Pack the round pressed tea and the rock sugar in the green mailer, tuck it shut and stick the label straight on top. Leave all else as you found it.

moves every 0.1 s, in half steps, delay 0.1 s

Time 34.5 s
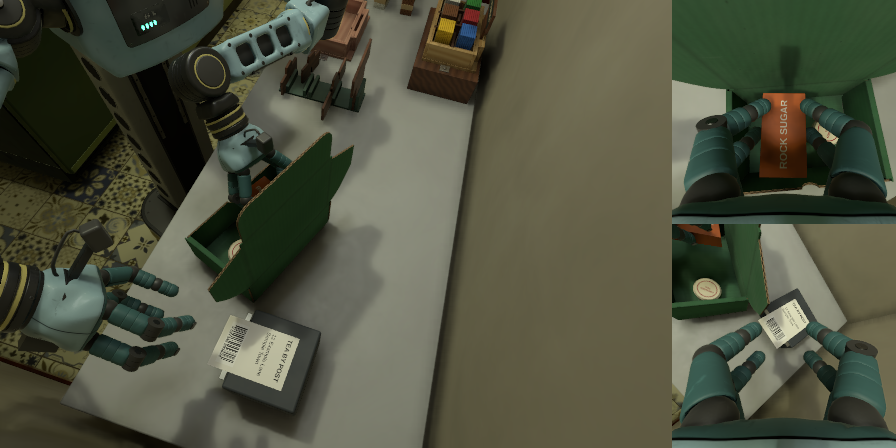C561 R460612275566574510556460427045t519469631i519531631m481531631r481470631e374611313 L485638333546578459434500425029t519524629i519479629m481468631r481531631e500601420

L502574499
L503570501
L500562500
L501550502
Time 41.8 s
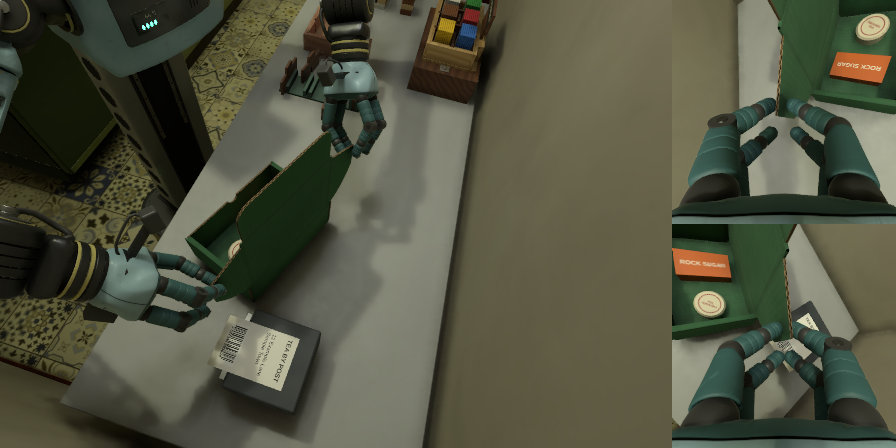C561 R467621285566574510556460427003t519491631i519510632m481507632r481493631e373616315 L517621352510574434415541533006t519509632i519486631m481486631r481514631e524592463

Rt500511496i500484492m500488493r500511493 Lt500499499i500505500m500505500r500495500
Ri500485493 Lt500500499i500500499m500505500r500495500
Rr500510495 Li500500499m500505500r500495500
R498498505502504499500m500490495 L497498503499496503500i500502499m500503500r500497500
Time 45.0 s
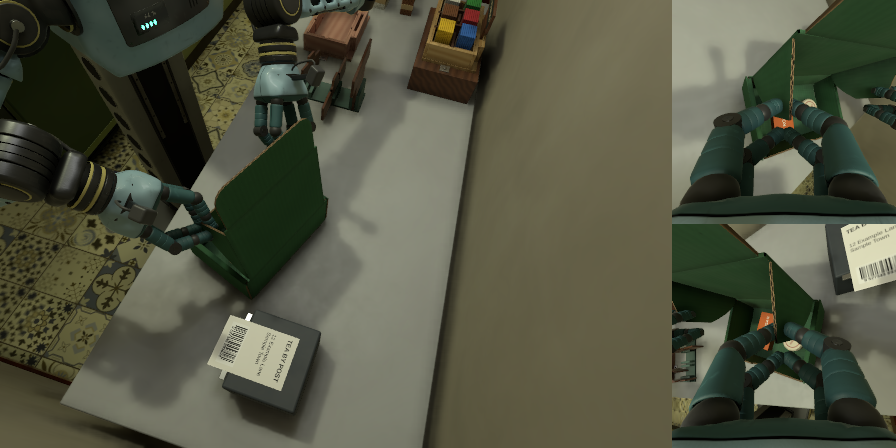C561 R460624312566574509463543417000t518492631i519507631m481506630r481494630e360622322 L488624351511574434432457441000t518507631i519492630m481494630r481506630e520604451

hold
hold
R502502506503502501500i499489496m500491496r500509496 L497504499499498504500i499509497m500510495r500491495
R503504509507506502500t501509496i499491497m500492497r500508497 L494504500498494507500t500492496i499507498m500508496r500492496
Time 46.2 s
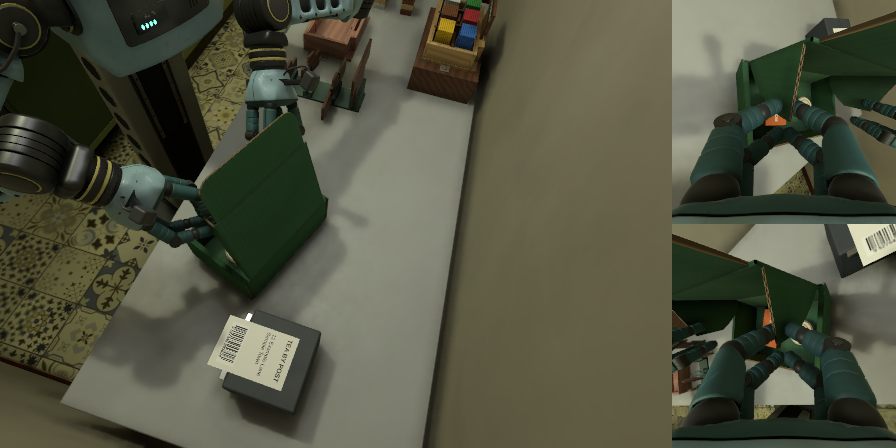C561 R459627317567574509454550426000t518492632i519508631m481506630r481494630e358625325 L484627351511574433444449435000t519507631i519491630m481494630r481506630e518607449

R489522510i499493498 L489522510i499504499
R486522509i499493498 L490522512502502499500i499504499
R487522505498496501500i499493498 L492522513501504497500t500494498i499504499
R486524503494492500500 L495524517502508493500
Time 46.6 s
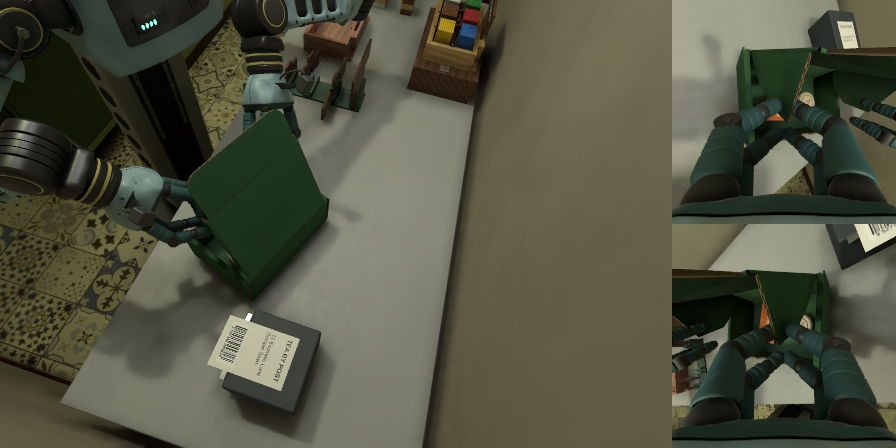C561 R457630318567574509455550426000t518492632i519508631m481506630r481494630e355627328 L482630353511574434443450435000t519507631i519490631m481494630r481506630e518609450

R485524499489486500500 L498524518502514489500
R484522497485480499500 L500524519503518484500
R483520495482478498500 L502520518503520484500
R486518497482480498500 L502518516503520484500
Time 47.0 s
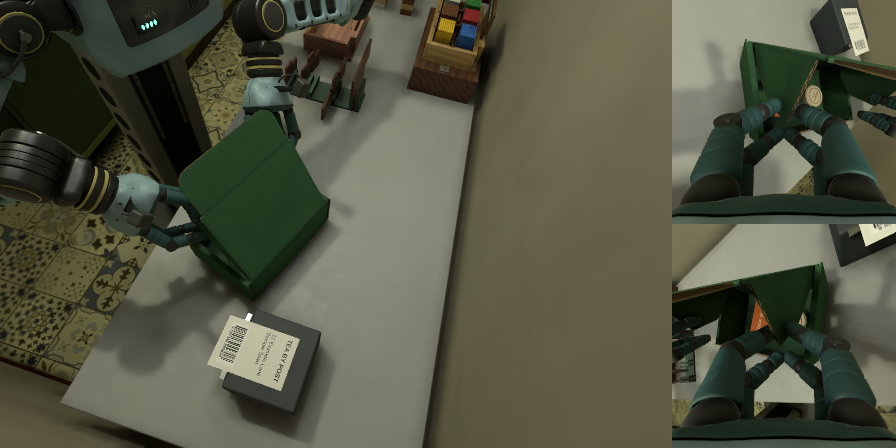C561 R454634317566574510462545419000t518492632i519508632m481506630r481494630e353628330 L482634355511574434434455439000t519507631i519490631m481494630r481506630e519609453

R490514497487486498500 L502514512504516488500
R494508500491490499500 L501508508501510491500
L499504504501506496500
hold
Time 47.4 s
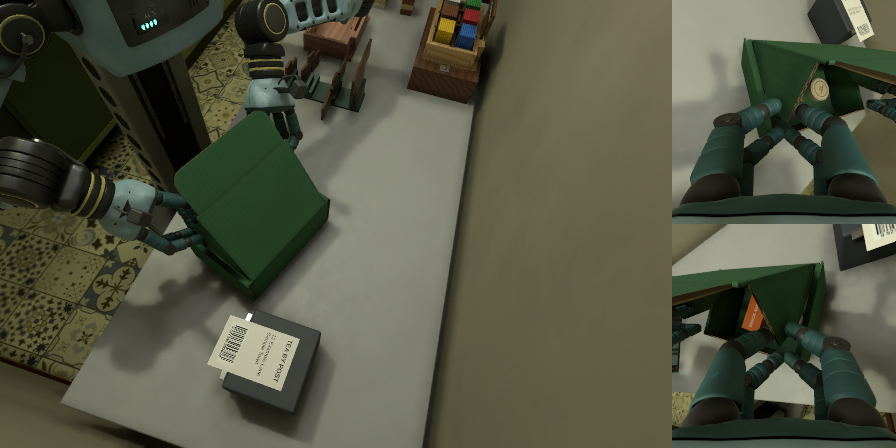C561 R453635317567574510468540414000t518492632i519508632m481506630r481494630e351629332 L482635357511574434428460444000t519507631i519490631m481494630r481506630e520609455

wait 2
Rt501508496i499491496m500494497r500506497 L501500502t500496498i500504499m500503499r500497499
Rt501511495i499487494m500490495r500510495 Lt500499500i500501500m500501500r500499500
Ri499487494m500489495 Lt500501500i500499500m500499500r500501500
Ri499487495r500510495 Lt500503500i500497500m500497500r500503500
Ri499487495 Lt500505500i500495500m500495500r500505500
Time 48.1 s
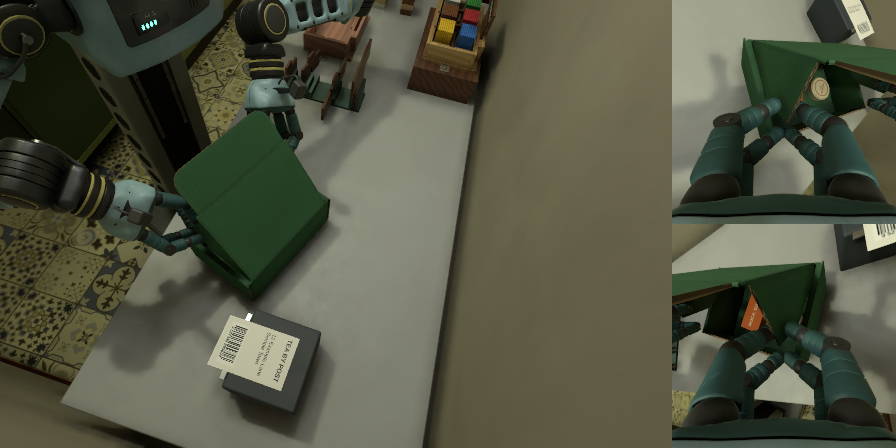C561 R453636317567574510468540414000t519492631i519508631m481506630r481494630e351629332 L482636357510574434427460444004t519508632i519489631m481492631r481508631e520609455

Lt500514500i500486500m500488500r500512500
Lt500511500m500489500r500511500
Li500495500r500509500
Lm500496500
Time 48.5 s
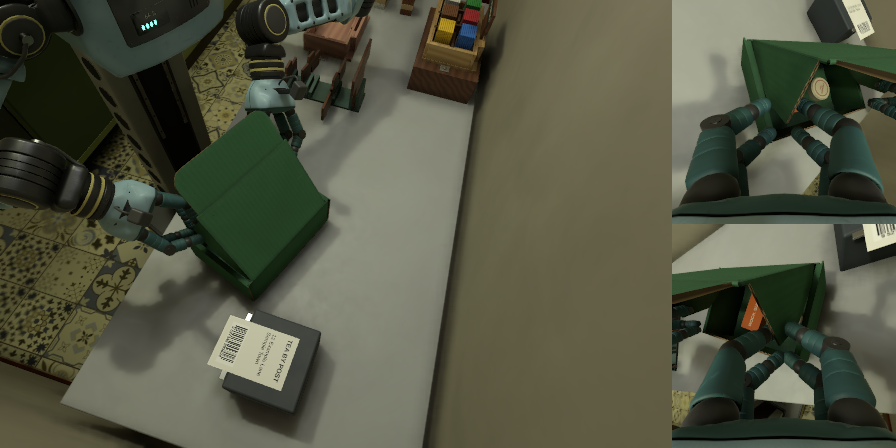C561 R453635317567574510468540414000t519492631i519508632m481506630r481494630e351629332 L482636357510574434427460444027t519520632i519477631m481481631r481519631e520609455

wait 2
L499498504m500499500
L496498506
L491496512
L485494516
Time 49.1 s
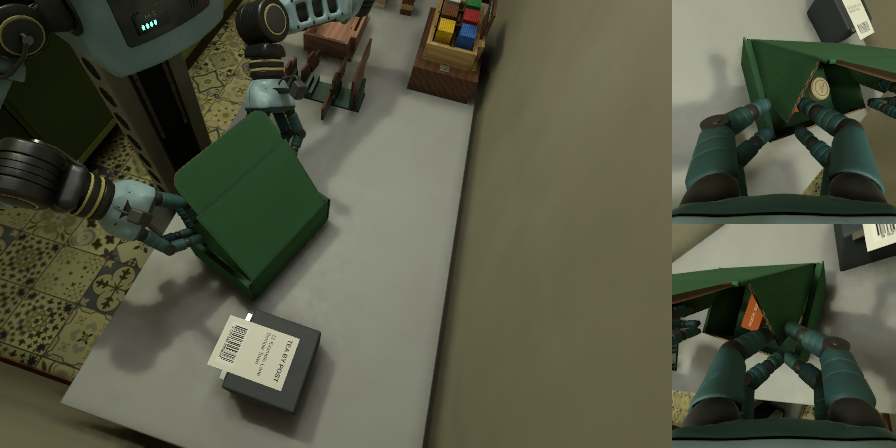C561 R453635317567574510468540414000t519492631i519508632m481506630r481494630e351629332 L482636357510574434427460444026t519521632i519479631m481479631r481521631e520609455

L478490521
L472484523
L468480524
Rt500512494i499488495 L466476523
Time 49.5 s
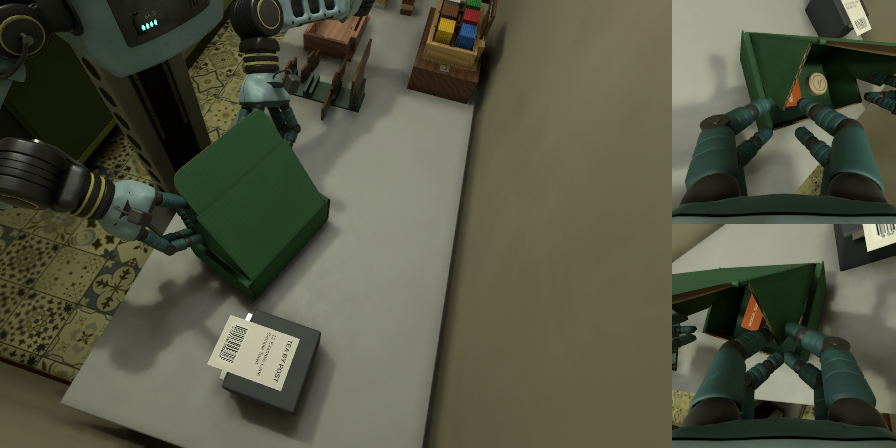C561 R453635317567574510468540414000t519492631i519508632m481506630r481494630e351629332 L479634360510574434427460444026t519521632i519479631m481479631r481521631e520608455

L464470519501500502500
L461462514503500503500
L458452507504498505500
L456444501506498504500
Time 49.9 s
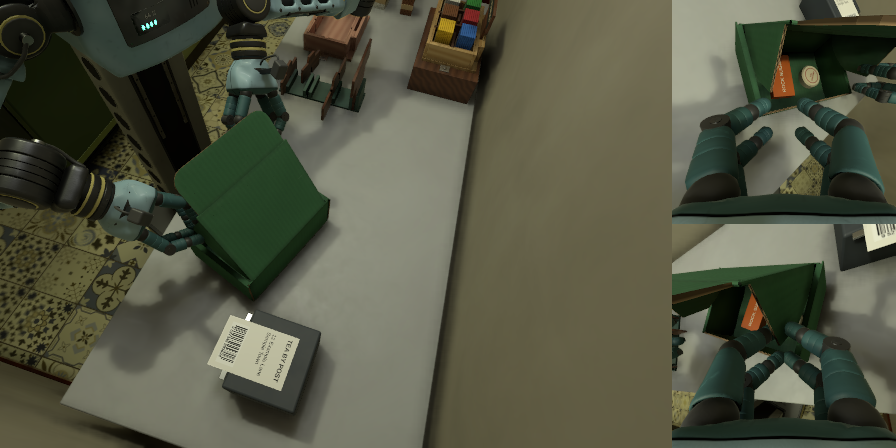C561 R453635317567574510468540414000t519492631i519508632m481506630r481494630e351629332 L473629363510575434428460444026t519521632i519479631m481479631r481521631e519606451

L456438495506496506500
L458432485507496508500
L464424471507496508500
L471414455508496510500
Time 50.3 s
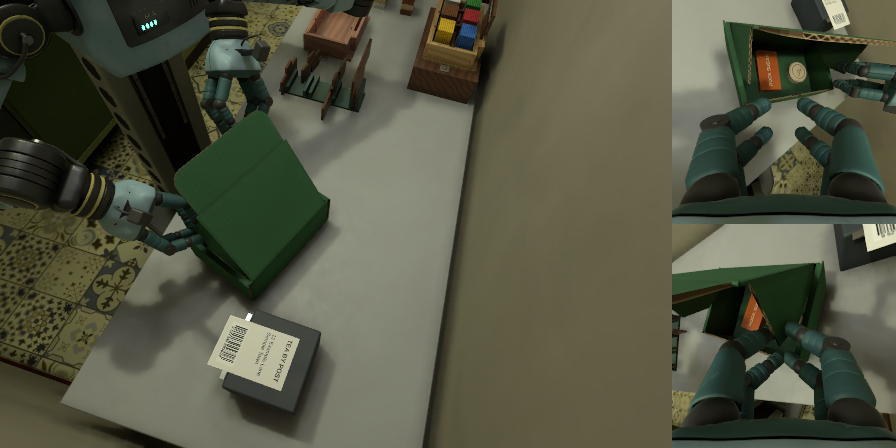C561 R453636317566574510468540414000t519492631i519508632m481506630r481494630e351629332 L466619361508577437430460441026t519521632i519479631m481479631r481521631e516601441

L479402437509496512500
L485394423509496512500
L490396414509496512500
L496408414506498511500
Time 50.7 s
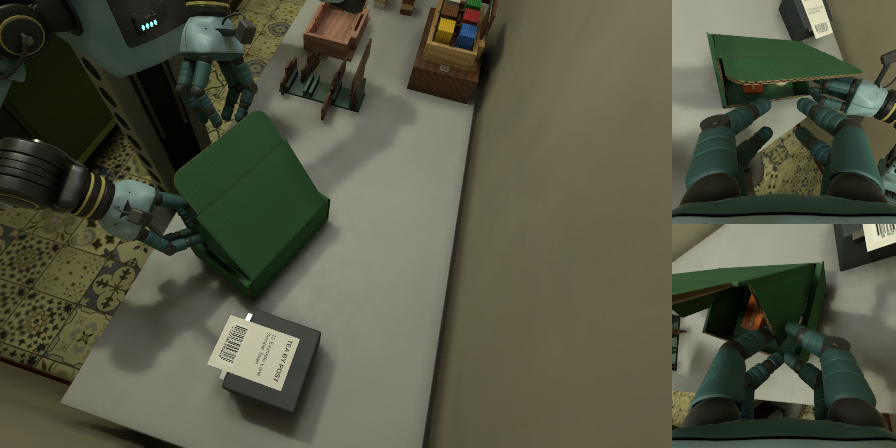C561 R453636317566574510468540414000t519492631i519508632m481506630r481494630e351629332 L463604350505581442434459437026t519521632i519479631m481479631r481521631e510591428

L506432421503498508500
L513458431
L523486441
L530508449498500501500
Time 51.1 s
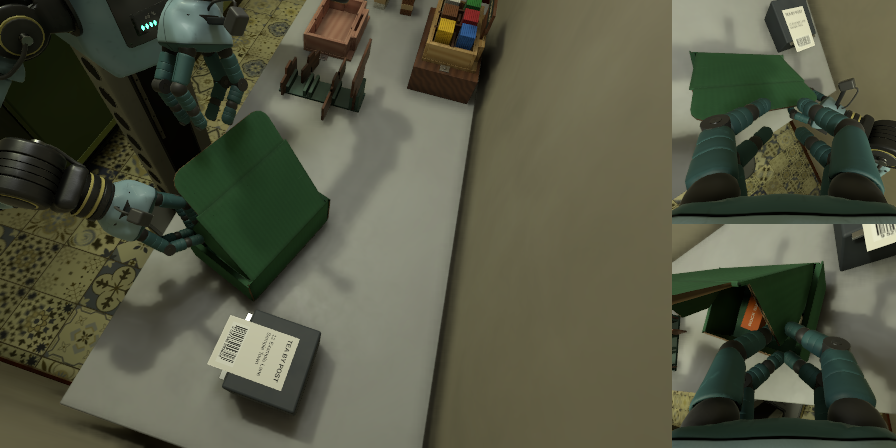C561 R453636317566574510468540414000t519492631i519508632m481506630r481494630e351629332 L464594338502583445437458435026t519521632i519479631m481479631r481521631e503584422

L533526456
L534534464
L525534474
L517532483
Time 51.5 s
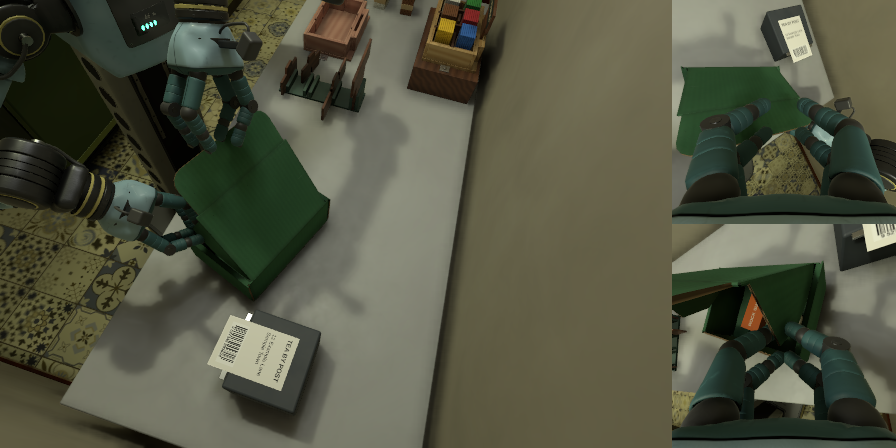C561 R453636317566574510468540414000t519492631i519508632m481506630r481494630e351629332 L469598330502583444437458435026t519521632i519479631m481479631r481521631e502586421

L506526494
L501522502
L498516505
L498512505
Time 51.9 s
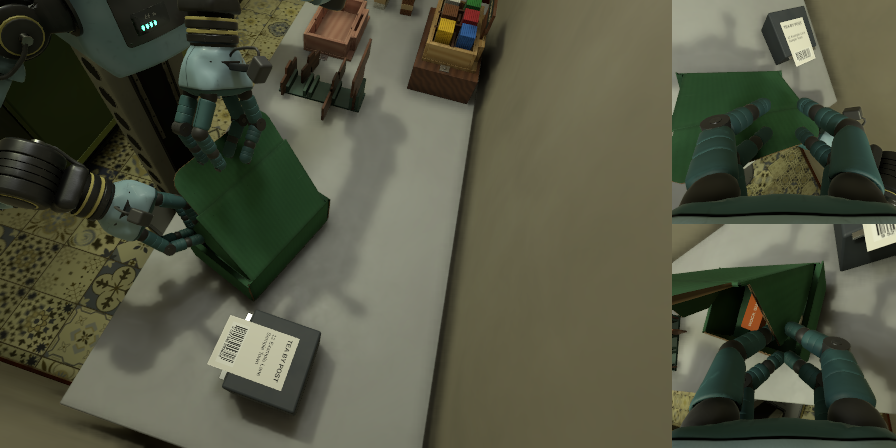C561 R453636317567574510468540414000t519492631i519508632m481506630r481494630e351629332 L470602329502583444437458435026t519521632i519479631m481479631r481521631e503588421

hold
hold
hold
hold
